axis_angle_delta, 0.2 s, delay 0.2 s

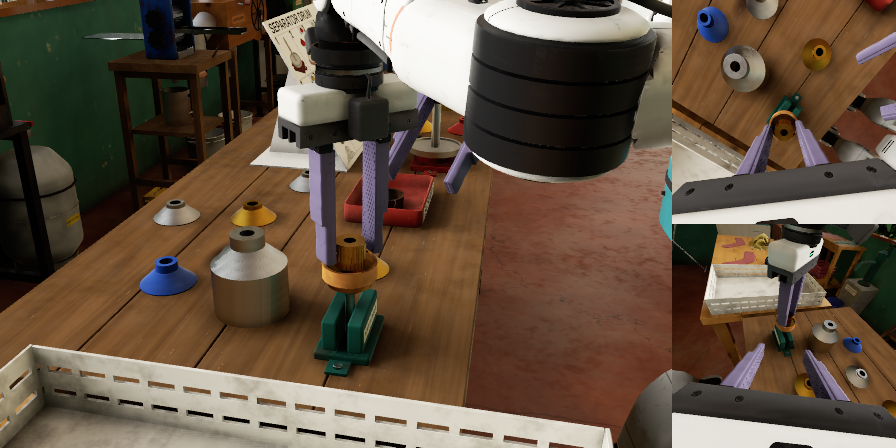R 411 -75 151, 39 69 -61, 87 -50 0, 72. L 484 52 116, 0 0 -100, -81 -59 0, 44. Base. Camera 422 683 416, 11 -91 -40, -99 -11 -1

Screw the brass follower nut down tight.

left position: 0.0 0.0 0.0; rotation: 0.00 0.00 1.00 22.9
base: 0.0 0.0 0.0
